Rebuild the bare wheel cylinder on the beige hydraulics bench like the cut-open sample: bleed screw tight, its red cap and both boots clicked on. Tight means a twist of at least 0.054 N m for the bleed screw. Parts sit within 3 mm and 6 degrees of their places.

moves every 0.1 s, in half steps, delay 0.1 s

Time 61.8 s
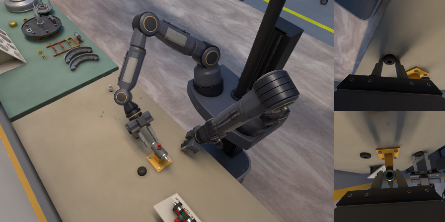C552 R490716373553556436577500564036e482632465 L525735382456588517464501407035e575611355

R471498543512498518500 L499466491516478499500
R461498557516498528503 L496466483528464498500
R451496571520498533500 L495470475541452497500
R447496579521498532500 L493474471548444496500
R448496583523496530500 L492478467553442493500
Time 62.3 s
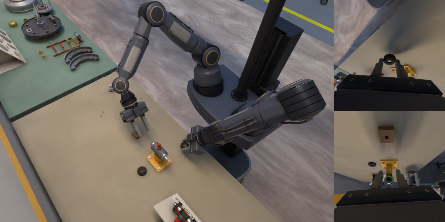C552 R479715388540574445575508566039e489622469 L524727377452584524495525403034e589611346

R445494587524496532500 L490480463557442491500
R447494589524496532500 L492484462558442490500
R447494589523496530500 L492486462557444488500
R447494586523494528500 L492486462558448485500
R445496587525494529500 L490488463559450484500
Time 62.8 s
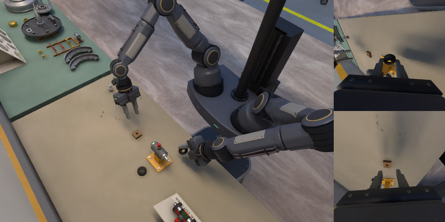C552 R466714409520590462570514570039e499612474 L521722368444574536541563434034e605621331

R447496586525494529500 L491488465560452481500
R447496589526494528500 L490488463561452480500
R448496588526496528500 L490490463562456478500
R447496589528496527500 L487490463565458475500
R447498586528494527500 L485488464564460474500e493520486
